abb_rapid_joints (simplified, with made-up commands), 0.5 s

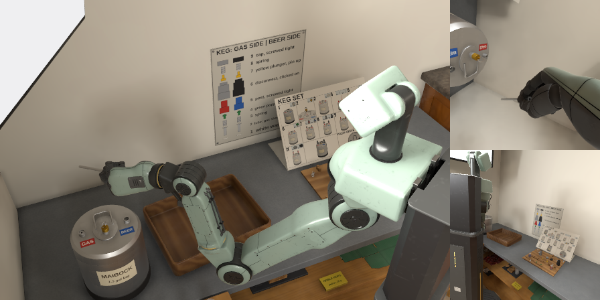R joints -33 40 128 -13 -89 -79, 663 265 1220, 92 -31 -24, 32 95 0, 0, tips 21 56 146, 31 65 150, 8 60 148, -13 52 67. Torso joints 541. Base. Camera -234 819 2115, 51 -58 -64, -76 -64 -3
MoveAbsJ [-32.8,40.0,127.7,-13.1,-89.1,-78.6], v10, fine, tool0;
g_MoveTo 0.0;
Set_thumb [21.2,56.4,145.6];
Set_index [31.4,65.1,149.5];
Set_middle [7.9,60.2,148.2];
Set_ring [-13.5,52.2,67.0];
Set_torso [541.4];
Set_base [0.0,0.0,0.0];

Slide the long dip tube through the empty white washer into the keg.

MoveAbsJ [-32.8,37.9,127.9,-13.2,-87.2,-78.1], v20, fine, tool0;
Set_thumb [20.4,51.3,146.5];
Set_index [30.9,65.1,149.5];
Set_middle [6.9,62.7,149.2];
Set_ring [-13.4,49.9,71.5];
Set_torso [555.0];
Set_base [0.2,0.0,0.0];
